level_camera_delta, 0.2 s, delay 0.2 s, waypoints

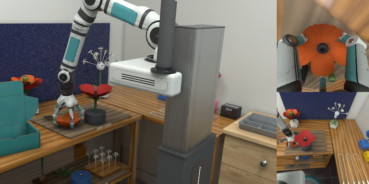R -332 603 1558, 2 99 12, -47 -10 88, 112, tips 0 -69 146, 62 -19 147, 36 50 146, -36 49 146, -59 -19 146. Camera 641, 2 26 96, 100 -6 0

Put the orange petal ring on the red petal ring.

R490470500501502500485t500503500i493502500m497496500r502497500l505502500
